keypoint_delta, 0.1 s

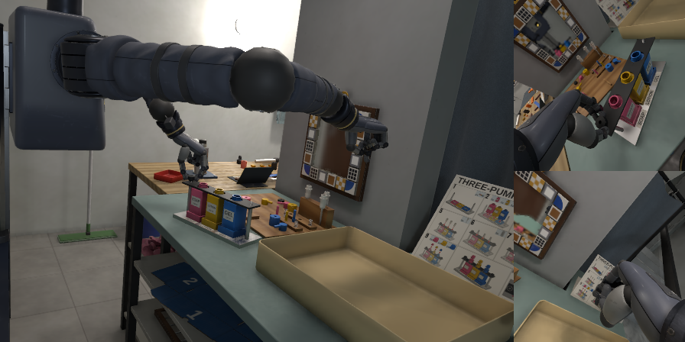R 293 161 1001, 36 90 24, 77 -43 48, 0, tips 21 44 80, 18 47 124, 6 44 75, -10 40 66, -22 39 60. L -164 324 1246, -1 100 0, -96 -1 -27, 17, tips 16 -31 124, 24 -63 125, 6 -63 125, -10 -41 59, -21 -39 53. Base. Camera 456, 3 22 97, 99 -12 0

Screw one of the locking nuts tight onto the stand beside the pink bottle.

R501500499t500500500i500501501m500500500r500500500l500499500 L500500501515501513487501485t500489497i499507498m500505498r500499499l500500499 B500500500
